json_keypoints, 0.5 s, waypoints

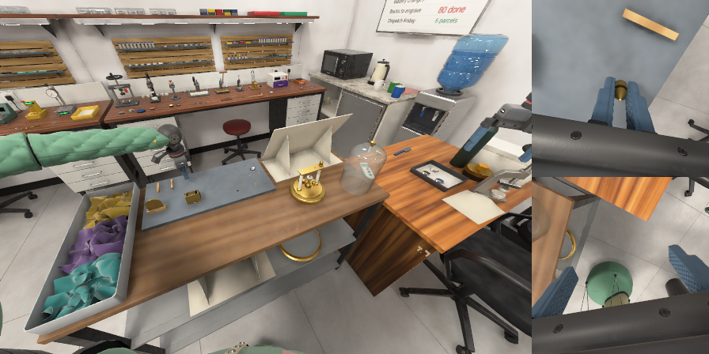R 618 -624 322, 1 0 -100, -40 -91 0, 110. L 748 424 58, 0 0 -100, 81 59 0, 14. Base. Head 4 41. Camera 145 4 603, 75 5 -66, 7 -100 0
{"right": {"points": [617.0, -623.6, 441.9, 643.9, -564.2, 322.0, 591.4, -683.1, 321.7]}, "left": {"points": [748.1, 424.4, 177.6, 762.3, 434.4, 57.6, 734.4, 414.3, 57.5]}, "base": [0.0, 0.0, 0.000], "head": [0.068, 0.715]}

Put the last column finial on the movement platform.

{"right": {"points": [617.2, -623.6, 442.0, 643.1, -563.9, 322.0, 591.6, -683.3, 322.0]}, "left": {"points": [747.7, 424.3, 210.8, 759.4, 432.4, 90.8, 736.5, 415.9, 90.8]}, "base": [0.2, -0.2, 0.000]}
